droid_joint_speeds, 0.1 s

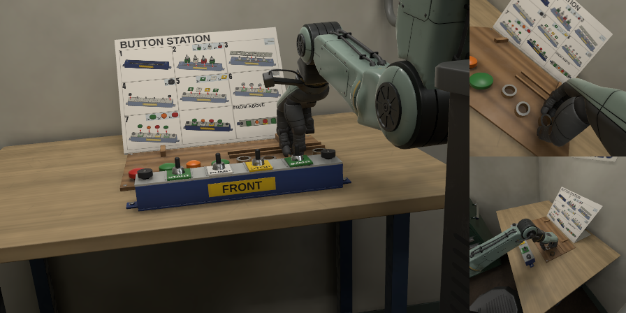R joints -1 5 100 0 -67 1, 624 23 19, 0 0 -100, 100 -1 0, 28, tips 20 30 149, 31 74 151, 8 79 150, -13 48 80. Torso joints 746. Base. Camera -371 326 331, 94 -16 -29, -19 -98 -7

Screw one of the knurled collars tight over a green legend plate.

[-0.01, 0.00, 0.03, -0.01, -0.04, 0.01, 0.91, 0.004, 0.047, -0.009, 0.000, 0.000, 0.000, 0.000, -0.025, -0.006, 0.000, 0.000, -0.026, 0.000, 0.000, 0.000, 0.00]
